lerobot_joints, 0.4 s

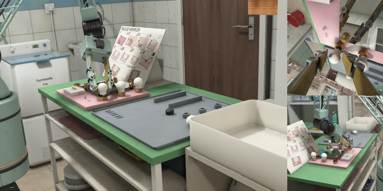R joints 0 34 139 -63 54 150, 432 -245 79, -29 -72 -63, 95 -13 -29, 50. Torso joints 51. Base. Camera -170 -1557 430, 50 82 -27, 84 -54 -7
{"j1.pos": 0.2, "j2.pos": 33.8, "j3.pos": 139.3, "j4.pos": -63.3, "j5.pos": 53.8, "j6.pos": 150.2, "grip.pos": 29, "t1.pos": 50.6, "forward.pos": 0.0, "left.pos": 0.0, "turn_left.pos": 0.0}

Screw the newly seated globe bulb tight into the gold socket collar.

{"j1.pos": 4.7, "j2.pos": 28.5, "j3.pos": 140.3, "j4.pos": -62.4, "j5.pos": 45.7, "j6.pos": 133.2, "grip.pos": 29, "t1.pos": 50.7, "forward.pos": 0.0, "left.pos": -0.1, "turn_left.pos": 0.0}
